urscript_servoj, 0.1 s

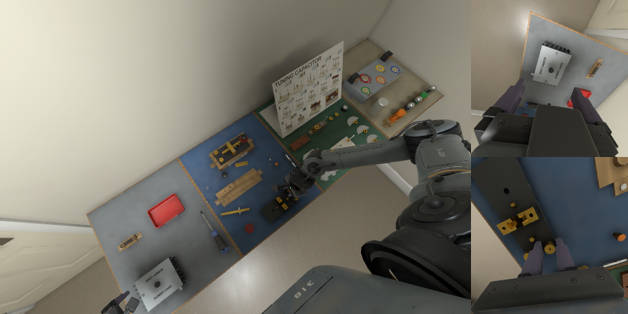R joints 15 62 -74 99 -36 -35 -153, 223 -346 32, 0 0 -100, 97 -23 0, 27. L joints -33 -3 8 134 55 -100 35, 221 325 219, 11 -9 -99, 99 14 10, 94. Torso joints 651. Base. Head -36 69. Camera 205 -33 956, 29 -22 -93, -59 -81 0
servoj([0.2655, 1.0749, -1.2977, 1.7227, -0.6221, -0.6033, -2.6745]) # right
rq_move(180) # right
servoj([-0.5725, -0.0509, 0.1409, 2.3414, 0.9654, -1.7392, 0.6062]) # left
rq_move(0) # left
set_torso([0.651])
set_base([0.000, 0.000, 0.0000])
set_head([-0.6347, 1.1985])

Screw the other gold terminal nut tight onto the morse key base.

servoj([0.2648, 1.0728, -1.2953, 1.7223, -0.6245, -0.6049, -2.6651]) # right
rq_move(232) # right
set_base([0.000, 0.000, 0.0002])
set_head([-0.6328, 1.1984])
